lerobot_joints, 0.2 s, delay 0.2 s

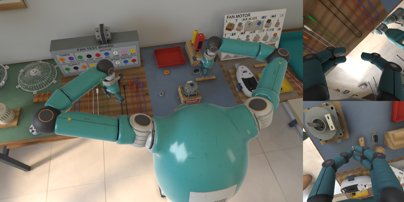R joints 91 65 -64 115 89 -91 80, 451 -173 159, 9 -1 -100, 98 -16 9, 0, tips 0 -9 146, 12 10 147, -12 6 146. L joints 84 109 -61 134 -71 84 -93, 317 345 202, -1 0 -100, -76 -65 1, 32, tips 0 25 130, 12 -24 131, -12 -24 131. Torso joints 454. Base. Camera -254 233 1068, 52 -7 -85, -15 -99 -1
{"right_j1.pos": 91.1, "right_j2.pos": 65.0, "right_j3.pos": -64.2, "right_j4.pos": 115.3, "right_j5.pos": 88.8, "right_j6.pos": -90.9, "right_j7.pos": 80.0, "right_grip.pos": 0, "right_thumb_x.pos": 0.0, "right_thumb_y.pos": -8.6, "right_thumb_z.pos": 145.7, "right_index_x.pos": 11.5, "right_index_y.pos": 10.4, "right_index_z.pos": 147.4, "right_middle_x.pos": -11.5, "right_middle_y.pos": 6.3, "right_middle_z.pos": 145.7, "left_j1.pos": 84.3, "left_j2.pos": 109.4, "left_j3.pos": -60.8, "left_j4.pos": 133.8, "left_j5.pos": -71.2, "left_j6.pos": 84.0, "left_j7.pos": -93.0, "left_grip.pos": 25, "left_thumb_x.pos": 0.0, "left_thumb_y.pos": 25.2, "left_thumb_z.pos": 129.6, "left_index_x.pos": 11.5, "left_index_y.pos": -24.1, "left_index_z.pos": 130.5, "left_middle_x.pos": -11.5, "left_middle_y.pos": -23.8, "left_middle_z.pos": 131.0, "t1.pos": 453.8, "forward.pos": 0.0, "left.pos": 0.0, "turn_left.pos": 0.0}

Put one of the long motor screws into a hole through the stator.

{"right_j1.pos": 100.8, "right_j2.pos": 63.8, "right_j3.pos": -60.1, "right_j4.pos": 121.9, "right_j5.pos": 100.7, "right_j6.pos": -100.2, "right_j7.pos": 121.5, "right_grip.pos": 0, "right_thumb_x.pos": 0.0, "right_thumb_y.pos": -6.3, "right_thumb_z.pos": 144.3, "right_index_x.pos": 11.5, "right_index_y.pos": 6.5, "right_index_z.pos": 146.4, "right_middle_x.pos": -11.5, "right_middle_y.pos": 6.0, "right_middle_z.pos": 145.6, "left_j1.pos": 84.3, "left_j2.pos": 109.4, "left_j3.pos": -60.8, "left_j4.pos": 133.8, "left_j5.pos": -71.3, "left_j6.pos": 84.0, "left_j7.pos": -93.1, "left_grip.pos": 25, "left_thumb_x.pos": 0.0, "left_thumb_y.pos": 25.0, "left_thumb_z.pos": 129.5, "left_index_x.pos": 11.5, "left_index_y.pos": -24.3, "left_index_z.pos": 130.5, "left_middle_x.pos": -11.5, "left_middle_y.pos": -23.9, "left_middle_z.pos": 130.9, "t1.pos": 453.8, "forward.pos": 0.0, "left.pos": 0.1, "turn_left.pos": 0.0}
